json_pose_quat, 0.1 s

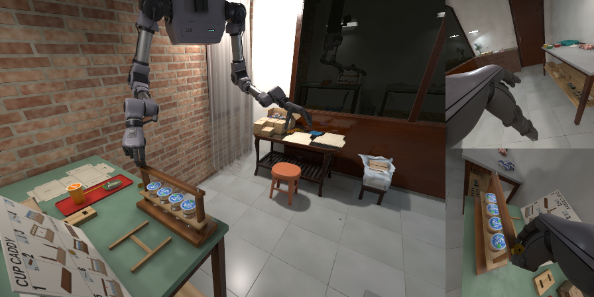R 389 -411 1010, -3 -1 -100, 97 -25 -3, 22, tips 15 28 124, 22 64 125, 5 66 125, -12 43 56, -28 39 51. L 457 353 1050, 44 -22 -87, -75 -62 -23, 96, tips 15 12 123, 26 -105 124, 5 -106 125, -16 -106 122, -40 -102 103. Base. Camera 1192 -435 1380, -82 40 -40, 45 89 -3
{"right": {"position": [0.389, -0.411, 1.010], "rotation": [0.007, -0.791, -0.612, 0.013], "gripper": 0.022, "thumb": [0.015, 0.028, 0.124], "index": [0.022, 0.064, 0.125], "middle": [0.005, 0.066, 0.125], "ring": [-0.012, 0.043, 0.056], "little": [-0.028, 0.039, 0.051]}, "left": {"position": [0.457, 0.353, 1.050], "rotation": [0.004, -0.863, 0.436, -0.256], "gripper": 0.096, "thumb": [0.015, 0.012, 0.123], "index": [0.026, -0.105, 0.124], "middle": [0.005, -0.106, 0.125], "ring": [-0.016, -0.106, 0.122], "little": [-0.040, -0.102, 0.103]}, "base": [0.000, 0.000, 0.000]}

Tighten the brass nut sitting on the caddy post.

{"right": {"position": [0.391, -0.411, 1.010], "rotation": [0.000, -0.917, -0.399, 0.012], "gripper": 0.007, "thumb": [0.018, 0.047, 0.118], "index": [0.021, 0.056, 0.123], "middle": [0.005, 0.055, 0.121], "ring": [-0.012, 0.042, 0.056], "little": [-0.027, 0.039, 0.052]}}
